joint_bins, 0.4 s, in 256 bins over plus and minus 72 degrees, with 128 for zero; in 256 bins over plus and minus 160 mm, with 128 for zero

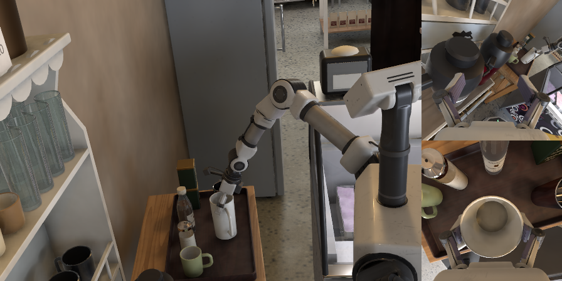R joints 126 34 94 -52 -10 20, 620 -465 1003, 39 -1 -92, -3 -100 0, 87. L joints 145 51 124 87 -29 36, 541 273 1152, 61 -70 -37, -56 -71 43, 96. Torso joints 784. Camera 134 1025 2081, 28 -85 -46, -96 -25 -12

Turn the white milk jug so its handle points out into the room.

127 132 122 197 119 28 189 128 128 128 128 128 128 255 128
